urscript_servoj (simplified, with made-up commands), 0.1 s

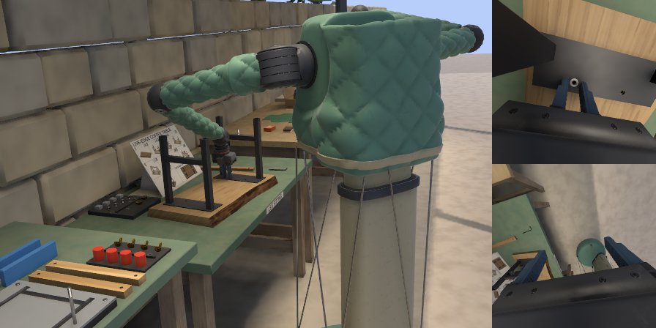R joints 105 83 -88 116 -81 104 -95, 600 -540 1291, 1 0 -100, -78 -63 0, 110. L joints 78 30 -112 84 81 -51 0, 828 98 778, 9 -15 -98, -85 -53 0, 21. Torso joints 799. Base. Camera -1318 1096 1491, 86 -44 -27, -47 -88 -6
right: servoj([1.8329, 1.4526, -1.5335, 2.0263, -1.4217, 1.8145, -1.6543])
right: rq_move(0)
left: servoj([1.3653, 0.5215, -1.9625, 1.4672, 1.4207, -0.8858, 0.0076])
left: rq_move(205)
set_torso([0.799])
set_base([0.000, 0.000, 0.0000])

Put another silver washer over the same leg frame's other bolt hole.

left: servoj([1.3697, 0.5312, -1.9598, 1.4760, 1.4239, -0.8896, 0.0039])
set_base([0.000, 0.000, -0.0002])
